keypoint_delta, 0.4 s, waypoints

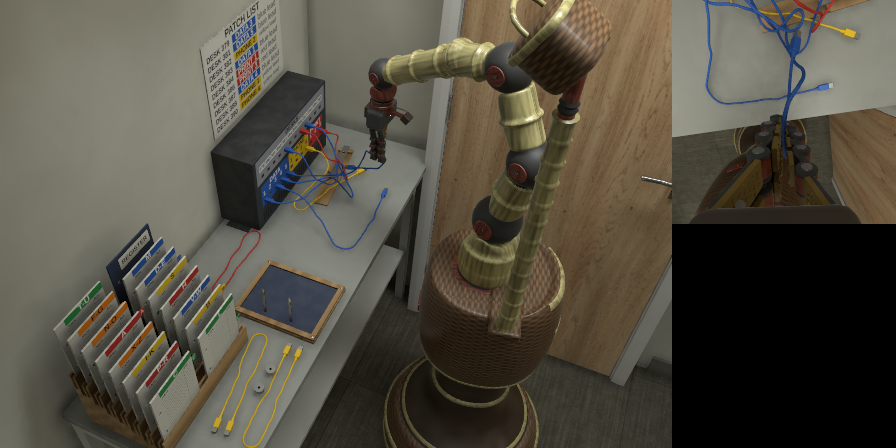R 125 1256 1548, 0 100 1, 52 -1 86, 2. Camera 2308, 0 71 71, 100 0 0

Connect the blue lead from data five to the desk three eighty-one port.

R467486447498499507502500492
